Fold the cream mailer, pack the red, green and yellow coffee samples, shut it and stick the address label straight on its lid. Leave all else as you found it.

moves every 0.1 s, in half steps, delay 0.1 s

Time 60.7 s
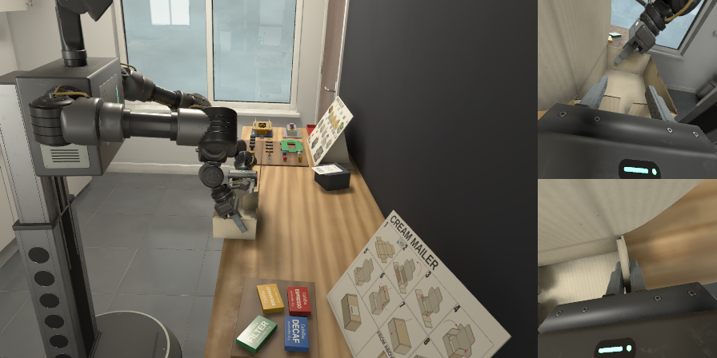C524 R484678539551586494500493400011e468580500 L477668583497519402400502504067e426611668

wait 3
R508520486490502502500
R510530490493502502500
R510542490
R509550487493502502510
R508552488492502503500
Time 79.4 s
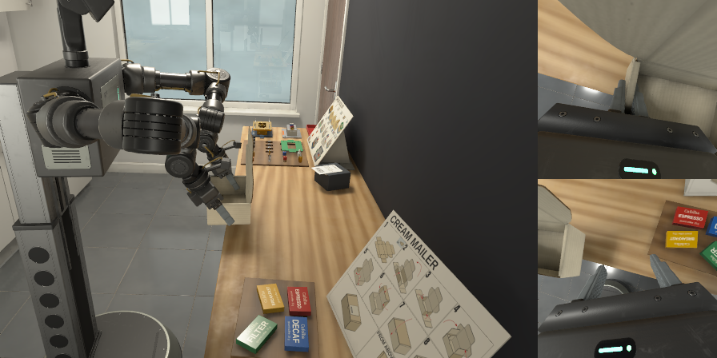C524 R473640496547585524545500411076e448555424 L474666595550587506512501401009e449580644

B516500500
B528500499
R510504501 B532500497
L510506501499500501500 B525500497
hold
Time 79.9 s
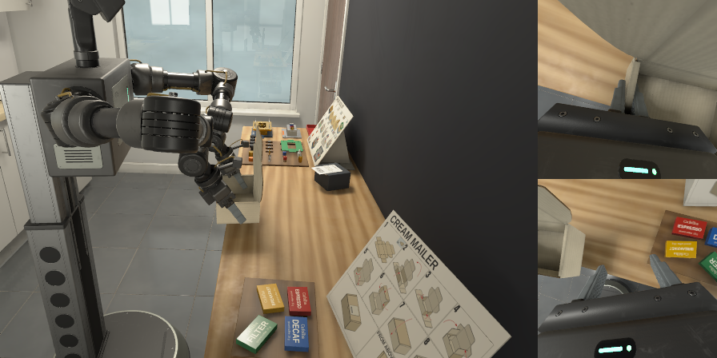C524 R485641498547585524545500411076e461555425 L486667597549587506512500401009e461580646

hold
hold
L484492499
hold
hold
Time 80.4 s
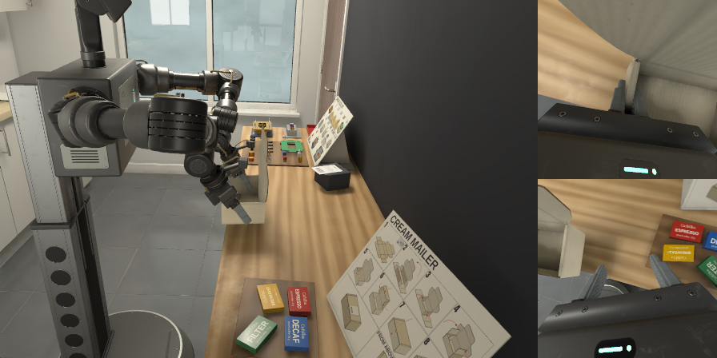C524 R483639497548584524544500410076e460555425 L485665596551586506511500401009e461580646

hold
hold
hold
hold
R513506471500486500500
